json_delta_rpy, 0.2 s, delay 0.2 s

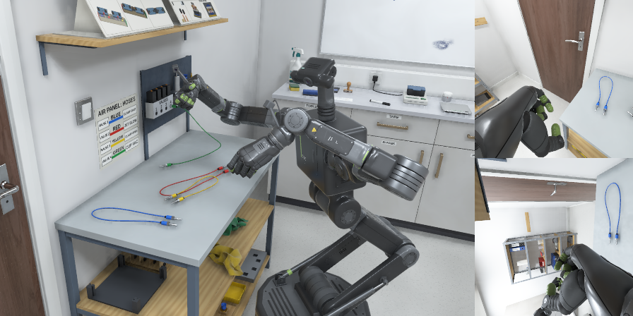R 552 -99 425, -13 91 40, 73 36 -58, 15, tips 17 24 107, 17 66 107, 6 43 74, -10 41 66, -21 40 59. L 463 278 283, 17 -45 -88, -93 -36 0, 13, tips 17 -27 106, 17 -67 107, 6 -44 74, -10 -40 66, -22 -39 59. Base. Camera 787 1323 792, -26 -88 -39, -96 27 4

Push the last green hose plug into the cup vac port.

{"right": {"position": {"x": 24.7, "y": -26.0, "z": 1.9}, "rotation": {"roll": 14.4, "pitch": 15.7, "yaw": -0.5}, "grip": 0.14}}
